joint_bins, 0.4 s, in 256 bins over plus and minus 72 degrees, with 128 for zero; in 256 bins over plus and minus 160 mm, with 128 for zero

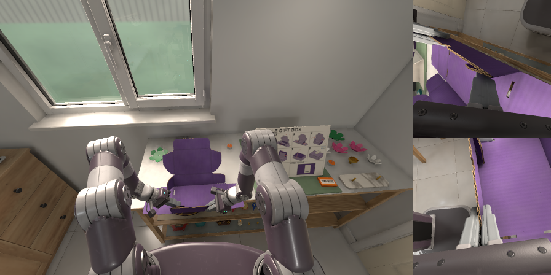R joints -7 55 14 119 -76 -42 165, 342 -8 41, -2 65 -76, 100 7 3, 7. L joints 22 55 20 105 -112 -47 95, 357 147 44, -1 -74 -67, -10 67 -74, 0. Torso joints 747. Base. Camera 25 1 827, 72 0 -69, 1 -100 0

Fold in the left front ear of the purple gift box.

128 128 128 128 128 128 128 1 145 112 134 141 140 122 109 1 128 128 128 128
